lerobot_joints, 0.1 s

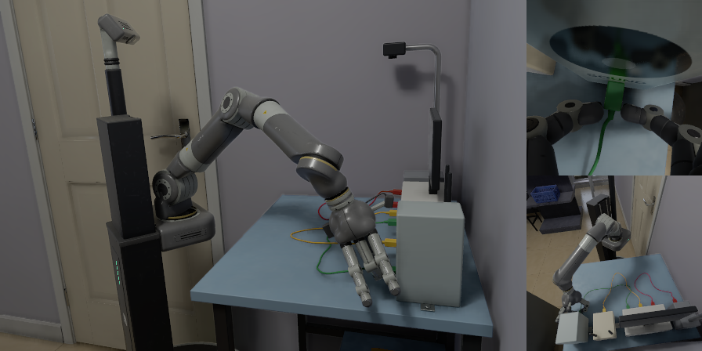R joints 57 45 -36 73 -109 -67 -137, 292 -723 47, 36 -29 -89, -66 -75 -2, 19, tips 0 -25 157, 30 126 155, 0 18 160, -30 126 156. Torso joints 650. Camera -353 -1401 505, 46 86 -24, 87 -48 -6
{"j1.pos": 57.3, "j2.pos": 44.7, "j3.pos": -35.8, "j4.pos": 73.1, "j5.pos": -108.7, "j6.pos": -66.5, "j7.pos": -136.7, "grip.pos": 13, "thumb_x.pos": 0.0, "thumb_y.pos": -24.7, "thumb_z.pos": 157.2, "index_x.pos": 30.3, "index_y.pos": 126.5, "index_z.pos": 155.3, "middle_x.pos": 0.0, "middle_y.pos": 17.9, "middle_z.pos": 160.1, "ring_x.pos": -30.3, "ring_y.pos": 125.5, "ring_z.pos": 156.2, "t1.pos": 649.6}

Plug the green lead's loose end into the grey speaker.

{"j1.pos": 56.9, "j2.pos": 41.9, "j3.pos": -36.8, "j4.pos": 74.0, "j5.pos": -109.8, "j6.pos": -68.7, "j7.pos": -135.1, "grip.pos": 27, "thumb_x.pos": 0.0, "thumb_y.pos": -36.7, "thumb_z.pos": 158.7, "index_x.pos": 30.3, "index_y.pos": 125.8, "index_z.pos": 155.7, "middle_x.pos": 0.0, "middle_y.pos": 32.4, "middle_z.pos": 160.0, "ring_x.pos": -30.3, "ring_y.pos": 125.1, "ring_z.pos": 156.2, "t1.pos": 649.8}
